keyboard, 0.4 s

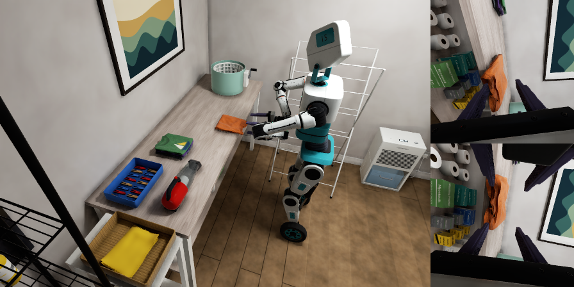R 274 1056 1610, -93 16 33, -15 -99 6, 70. L 233 1055 1502, -83 15 53, -15 -99 5, 70. Base. Camera 1111, 0 62 78, 100 0 0

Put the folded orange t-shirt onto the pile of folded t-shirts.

R> d1 f31 s1 i1 j1 z5 L> d2 f31 s1 j1 z2
